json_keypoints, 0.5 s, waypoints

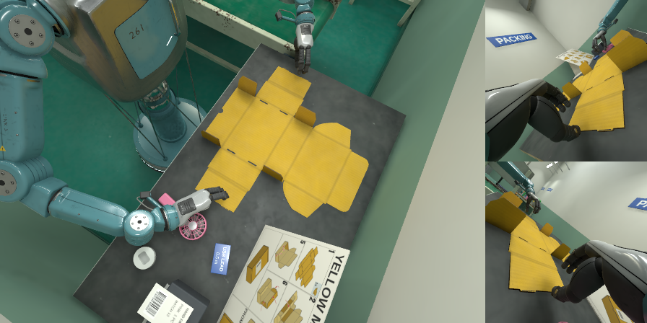R 517 -278 847, 28 41 -86, 49 71 50, 40, tips 15 19 124, 21 75 125, 4 74 125. L 517 279 847, 29 -42 -86, -49 71 -51, 41, tips 14 -19 124, 21 -75 125, 4 -74 125. Base. Camera 635 -367 1581, -14 30 -94, 86 51 4
{"right": {"points": [482.9, -328.1, 951.1, 502.0, -299.8, 832.1, 531.8, -256.9, 862.4], "thumb": [15.1, 19.0, 124.3], "index": [21.1, 74.6, 125.2], "middle": [4.2, 74.1, 125.4]}, "left": {"points": [482.0, 328.7, 950.9, 501.5, 300.1, 832.1, 531.5, 257.2, 862.8], "thumb": [14.4, -18.6, 124.0], "index": [21.0, -74.6, 125.2], "middle": [4.3, -74.0, 125.3]}, "base": [0.0, 0.0, 0.000]}

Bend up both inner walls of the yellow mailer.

{"right": {"points": [484.5, -327.3, 950.7, 503.5, -299.4, 831.6, 533.5, -256.2, 862.1], "thumb": [15.0, 18.8, 124.0], "index": [21.0, 74.7, 125.2]}, "left": {"points": [482.1, 328.2, 950.6, 501.5, 299.9, 831.6, 531.6, 257.0, 862.2], "thumb": [14.6, -18.9, 124.0], "index": [21.0, -74.8, 125.2], "middle": [4.2, -74.0, 125.4]}, "base": [0.1, 0.0, 0.000]}
